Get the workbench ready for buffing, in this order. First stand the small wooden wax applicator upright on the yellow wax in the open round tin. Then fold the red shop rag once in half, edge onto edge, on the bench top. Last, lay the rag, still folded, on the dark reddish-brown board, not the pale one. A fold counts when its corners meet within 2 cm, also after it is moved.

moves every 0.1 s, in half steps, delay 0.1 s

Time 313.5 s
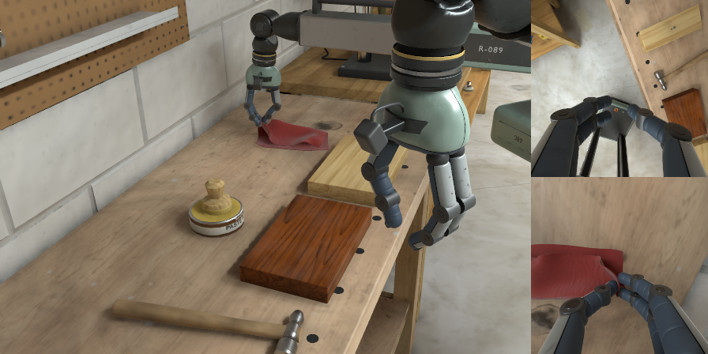C528 R491638592489599501401489513000t500490646i512506648m488505648e521578580 L533577368498600501438498578021t500520645i512482646m488482646e556525377

R501498513501500504500
hold
hold
hold
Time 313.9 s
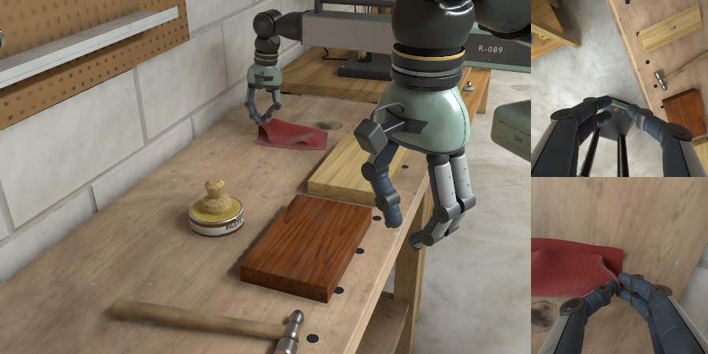C528 R491638595487599502402486513000t500490646i512506648m488505648e522578582 L533577368498600501438498578021t500520645i512482646m488482646e556525377

R500502492500504500500
R498508483500508497500
R496516479500510497500
R498518480500512497500
R499522487499510499500
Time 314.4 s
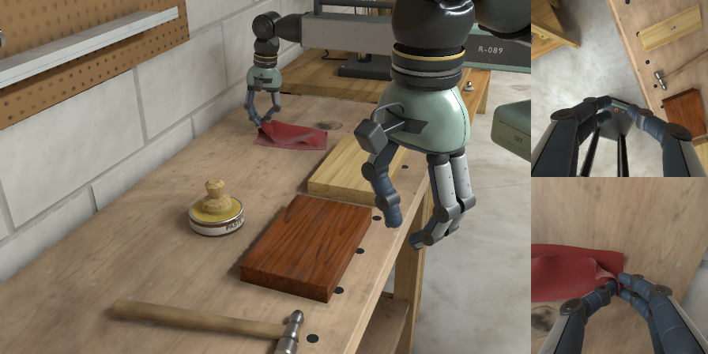C528 R491640592488599502402488517000t500490646i512506648m488505648e520580579 L533577368498600501438498578021t500520645i512482646m488482646e556525377

R502522493500508500500
R502524496500508500500
R503522497
R503514497500504500500
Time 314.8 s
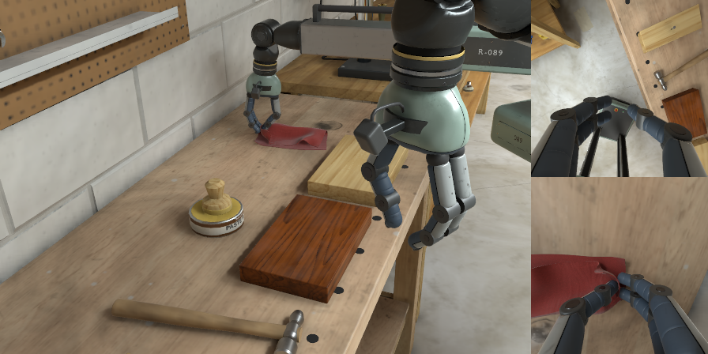C528 R491645591488599503403488523000t500491646i512506648m488505648e520584578 L533577368498600501438498578021t500520645i512482646m488482646e556525377

R501506499500502500500
hold
hold
hold
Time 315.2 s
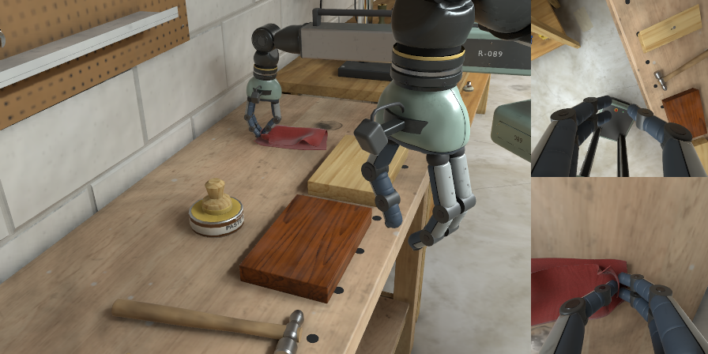C528 R491646591488599503404488524000t500491646i512506648m488505648e520585578 L533577368498600501438498578021t500520645i512482646m488482646e556525377

R496498498501500501500
R490500495501500504500
R485502493
R485502493500500506500
R489500494
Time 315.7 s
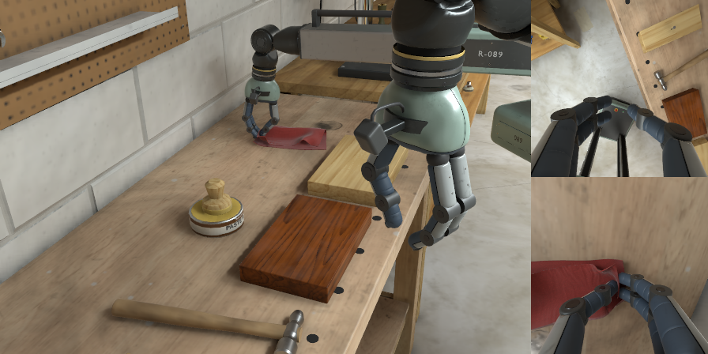C528 R489647590486599504404486524000t500491646i512506648m488505648e520585577 L533577368498600501438498578021t500520645i512482646m488482646e556525377

hold
hold
hold
R499498501i500488494
R496498501t500507496i500495496m500496497
